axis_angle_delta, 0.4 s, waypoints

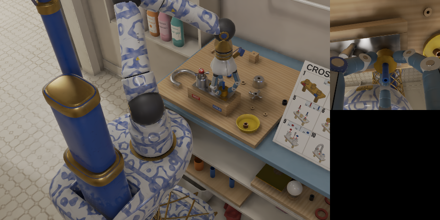R 388 -61 854, 0 0 -100, -63 -77 0, 28, tips 0 -21 145, 20 11 145, -19 11 146. Base. Camera -485 -652 1799, 49 52 -70, 65 -76 -10

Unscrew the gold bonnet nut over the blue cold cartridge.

position: -0.1 -0.1 0.1; rotation: 0.00 0.00 1.00 49.9; gripper: 1.4; thumb: 0.0 2.8 -1.6; index: -3.4 -1.9 -2.5; middle: 3.3 -2.0 -2.5
base: 0.0 0.0 0.0
